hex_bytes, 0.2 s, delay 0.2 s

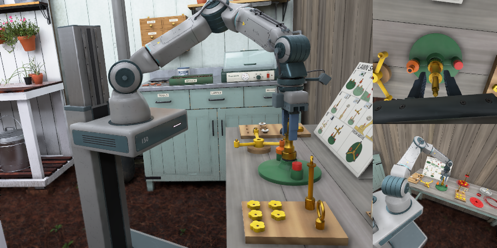R 266 251 797, 0 100 1, 6 1 -100, 35. Base. Camera 365, -2 25 97, 100 7 0

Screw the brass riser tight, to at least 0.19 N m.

80C7FE7FD804804914D5F800800800
